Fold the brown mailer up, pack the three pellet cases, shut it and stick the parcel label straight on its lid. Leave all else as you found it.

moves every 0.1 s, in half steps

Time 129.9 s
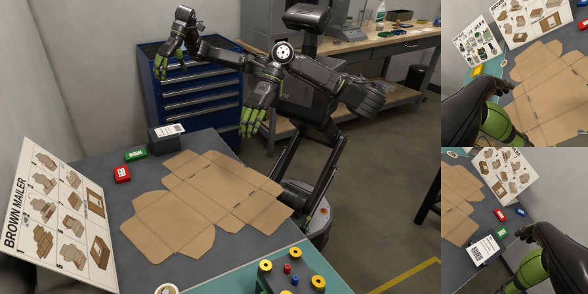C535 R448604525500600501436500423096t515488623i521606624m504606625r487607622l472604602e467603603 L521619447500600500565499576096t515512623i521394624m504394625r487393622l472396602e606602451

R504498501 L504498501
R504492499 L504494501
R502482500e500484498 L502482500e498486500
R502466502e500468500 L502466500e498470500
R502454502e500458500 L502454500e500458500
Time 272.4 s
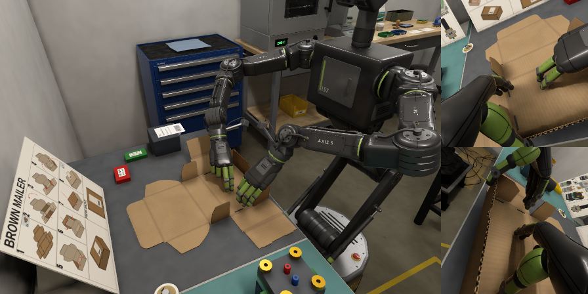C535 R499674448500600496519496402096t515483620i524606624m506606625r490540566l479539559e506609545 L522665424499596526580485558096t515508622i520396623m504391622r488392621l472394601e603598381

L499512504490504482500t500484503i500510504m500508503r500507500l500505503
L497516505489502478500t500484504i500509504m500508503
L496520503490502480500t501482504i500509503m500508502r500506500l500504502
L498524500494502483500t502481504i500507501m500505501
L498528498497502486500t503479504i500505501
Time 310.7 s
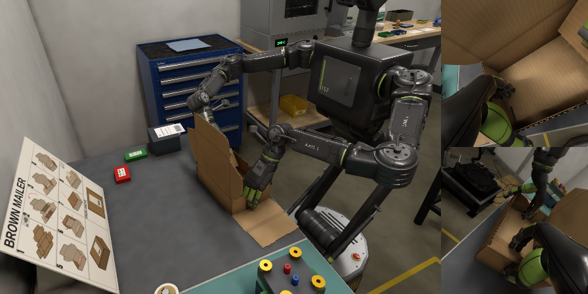C535 R494663463503600496553495415032t515525624i523571625m506573625r490540564l478539558e505607552 L525670426517596520577474559088t514508623i521402626m505408625r485406621l473406607e599612386

R498514500521500514500t500504499i500497499m500497499e495472475
R496514503517500511500e496478480
R497512505516500509500t500503500i500497500m500498500e499486484
R497512505514500509500
R495508505509500506500t500502500m500499500
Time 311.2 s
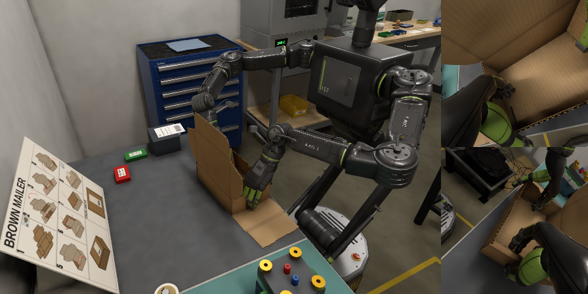C535 R494666464493599511553513416026t516529623i524569625m506570624r490540563l478539557e505602547 L525670426517596520577474559088t514508623i521402626m506408625r485406621l473406607e599612386

R495504505t500503500i500497500m500498500
R495502505m500497500
R495504505r500501499
R495504505t500502500i500496500m500497500
Rt500502499l501500499
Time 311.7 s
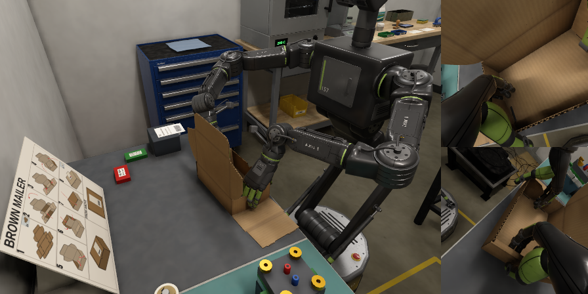C535 R493667465492599513553515417021t516532623i524567625m506568625r490541562l478539557e505602547 L525670426517596520577474559088t514508623i521402626m506408625r485406621l473406607e599612386

R495502505i499496499m500497499
R495502505498500498500t500502500i499496499m500497499
R495502505
R495502505
Rt500501500
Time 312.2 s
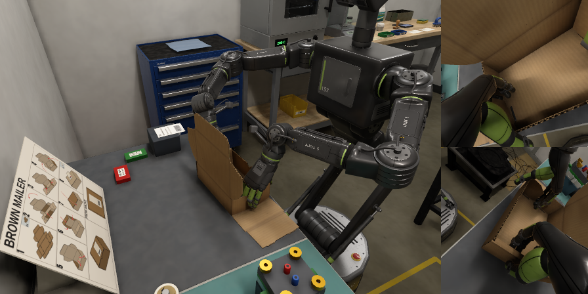C535 R493667466492599512554514417017t516534623i523566625m506567625r490541562l479539556e505602547 L525670426517596520577474559088t515508623i521402626m506408625r485406621l473406607e599612386

Ri500496499
Rt500501499
Rm500497499
Rt500502499i499495499
Rt500503499m500496499
Rt500504499i499494499
R497498505t500505499
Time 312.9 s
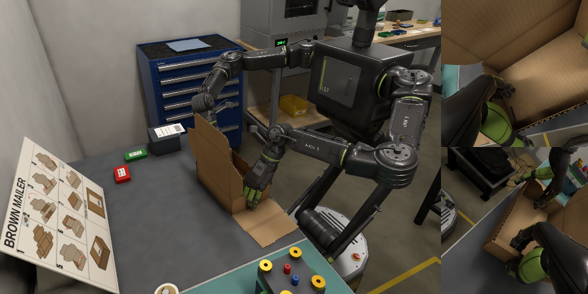C535 R493667466492599512554514417015t516535622i523565625m506565624r490542561l479539556e505602547 L525670426517596520577474559088t515508623i521402626m506408625r485406621l473406607e599612386

R496494503t500506499m500496499l500501499
R496492501t500507498i500494498m500495499r500500499
Rt501507498i499493498
R500494500t501508497i499492498m499494498l500500499
Rt501509497m499494498r500500499
